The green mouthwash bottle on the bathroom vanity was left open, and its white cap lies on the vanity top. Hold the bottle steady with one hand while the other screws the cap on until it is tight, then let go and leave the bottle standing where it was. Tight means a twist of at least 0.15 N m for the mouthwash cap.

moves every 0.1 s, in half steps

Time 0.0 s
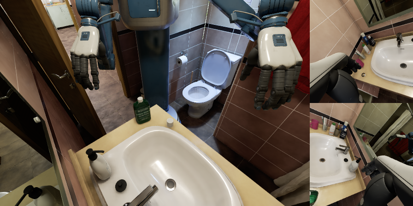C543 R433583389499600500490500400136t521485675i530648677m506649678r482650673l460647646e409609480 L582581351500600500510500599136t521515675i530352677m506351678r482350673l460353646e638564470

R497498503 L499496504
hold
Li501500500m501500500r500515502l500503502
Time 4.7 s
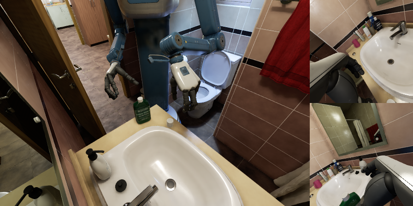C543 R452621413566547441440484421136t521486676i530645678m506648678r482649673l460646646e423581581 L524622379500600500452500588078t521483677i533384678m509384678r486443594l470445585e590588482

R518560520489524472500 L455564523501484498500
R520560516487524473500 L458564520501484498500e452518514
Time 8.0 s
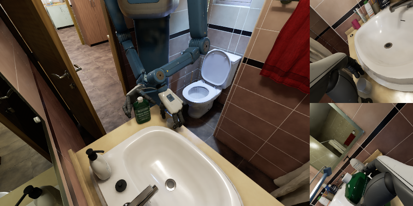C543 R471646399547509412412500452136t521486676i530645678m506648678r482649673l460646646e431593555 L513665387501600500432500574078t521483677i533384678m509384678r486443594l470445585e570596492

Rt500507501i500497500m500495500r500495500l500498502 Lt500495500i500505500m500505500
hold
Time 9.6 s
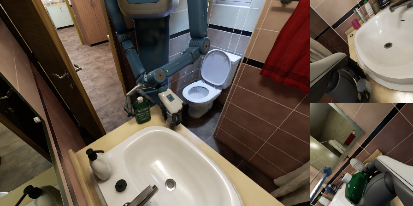C543 R471646399547509412412500452123t521488676i529641679m506623678r483624673l460647646e431593555 L513665387501600500432500574035t521464677i533408678m509408678r486443594l470445585e570596492

Rm500495500r500495500 Lt500498500i500501500m500501500
Rt500501500m499500500r500507500l500499500 Lt501490497i500504498m500503498r500499498l500500498
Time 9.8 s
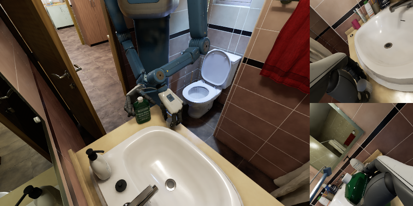C543 R471646399547509412412500452122t521488676i529641679m506621678r483621673l460646647e431593555 L513665387501600500432500574034t521464678i534408679m509408678r486443594l470445585e570596492

Rt500507502i500502500m500499500l500499501 Lt501481494i499508497m500507496r500500496l500500496
R501498503t500515504i500498501m500498500l500498501 Lt502476493i499511497m500510496r500500496l501500496
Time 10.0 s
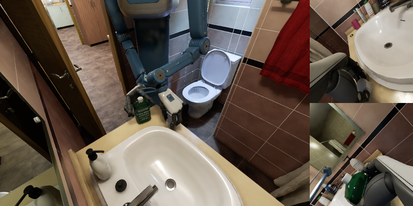C543 R471646399547509412412500452119t521491677i529643679m506622678r482629673l461643648e431593555 L513665387501600500432500574032t522461676i534408678m509408677r486443591l470445582e570596492

Rt500523504i500492502m500494499r500501500l500498501 Li498511497r500500496l501499496
Rt500521503i500491502l500501500 Lm500511496r500500496l501499496
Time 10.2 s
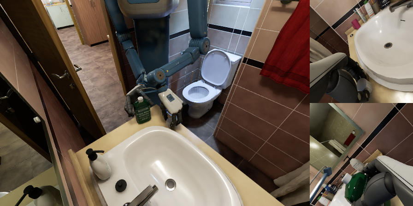C543 R471646399547509412412500452102t521505680i529637680m506620678r482629673l461642649e431593555 L513665387501600500432500574031t522461676i534408678m509408678r486443589l470444580e570596492

Rl500502499 Lr500500496
Rt500507500m500494499l500501500 Li498512497r500499496l500499497
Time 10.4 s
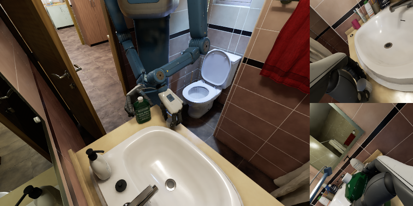C543 R471646399547509412412500452096t522509680i529633681m505621678r482629673l461643648e431593555 L513665387501600500432500574031t522461676i534408678m509408678r486443586l470444578e570596492

Ri500499500m500492499r500499500l500498501 Lr500499496l500499497
Rl500499500
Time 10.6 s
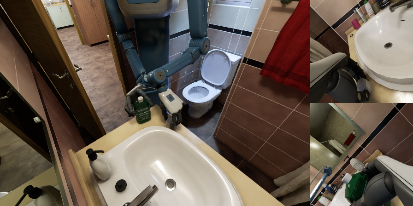C543 R471646399547509412412500452096t522509680i529632681m505619678r483629673l461642648e431593555 L513665387501600500432500574031t522461676i534408678m509408677r486443584l470443576e570596492

Rt500506500i500499500l500502499 Lr499499496l500499497
Rt500508500i500499500r500499500
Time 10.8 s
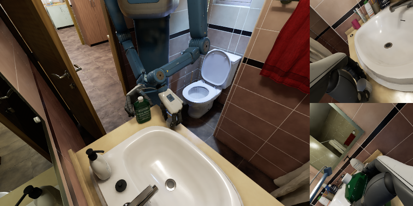C543 R471646399547509412412500452095t522508680i529632681m505619678r483628673l460644648e431593555 L513665387501600500432500574031t522461676i534408678m509408677r486442582l469442574e570596492

Ri500499500l500504498 L499494502
Rt499508500i500499500m501493500r500498500l500501500 L499478502500502500500r500498498l500499498
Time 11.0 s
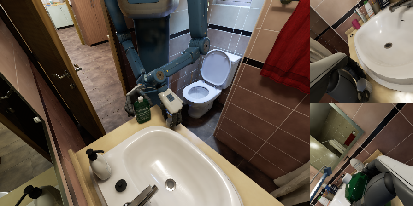C543 R471646399547509412412500452094t522509680i529631681m505619678r483628673l460646647e431593555 L513665387501600500432500574031t522461676i534408678m509408677r486442581l469442573e570596492

Ri500499500l500499500 L497456501500504500500
Rm501493499l500499500 L495426502500506500500e514494491
